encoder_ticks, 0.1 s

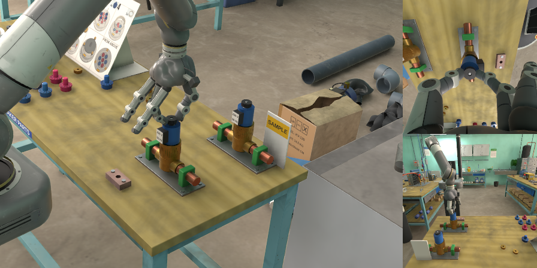R joints 15 41 34 97 -45 60 -152, 627 105 181, 0 0 -100, -98 21 0, 23, tips 0 -24 175, 30 118 163, 0 22 177, -30 119 161. Torso joints 874. Camera -273 -842 932, 62 58 -52, 71 -70 7
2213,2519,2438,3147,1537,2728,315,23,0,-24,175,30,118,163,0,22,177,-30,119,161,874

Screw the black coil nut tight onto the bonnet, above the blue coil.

2183,2507,2395,3145,1579,2718,516,8,0,-4,167,30,110,169,0,-10,163,-30,111,168,874
